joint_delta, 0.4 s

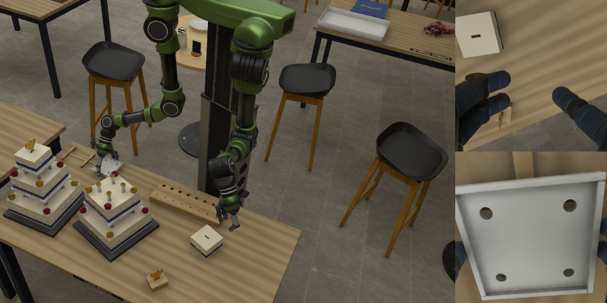R joints 57 -12 80 44 -62 88, 288 -420 748, 0 0 -100, -97 -26 0, 116, tips 0 -67 146, 12 67 147, -12 66 147. L joints 22 -14 131 -29 -88 -137, 350 388 1032, 0 0 -100, 31 95 0, 38, tips 0 28 145, 12 -27 146, -12 -27 147. Torso joints 768. Base. Camera 1208 977 2293, -61 -44 -66, -64 77 7

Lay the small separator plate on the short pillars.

R499496513496494509479t500517502i500487502m500487502 L500500500500500500501t500500500i500500500m500500500 B500500500
